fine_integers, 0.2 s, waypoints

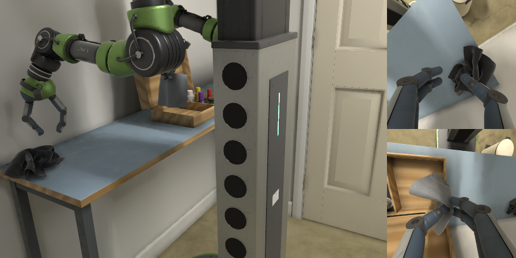R 339 -229 191, -3 22 -97, -13 97 22, 0, tips 0 -9 144, 12 4 146, -12 5 145. L 399 264 128, -6 -7 -100, 64 76 -9, 34, tips 0 26 146, 12 -25 147, -12 -25 147. Base. Camera -485 834 443, 53 -78 -33, -83 -55 -4
33923,-22889,19087,2016,-30976,-3493,0,0,-860,14366,1151,408,14567,-1152,462,14516,39943,26367,12773,-10630,-29209,1292,3389,0,2615,14568,1152,-2506,14671,-1151,-2461,14659,0,0,0

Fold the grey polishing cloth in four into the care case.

33812,-27087,18925,1342,-31223,-2117,0,0,868,13437,1151,-1065,13855,-1151,-933,13837,39944,26375,12770,-10632,-29210,1300,3387,0,2616,14586,1152,-2464,14667,-1152,-2498,14668,0,12,0
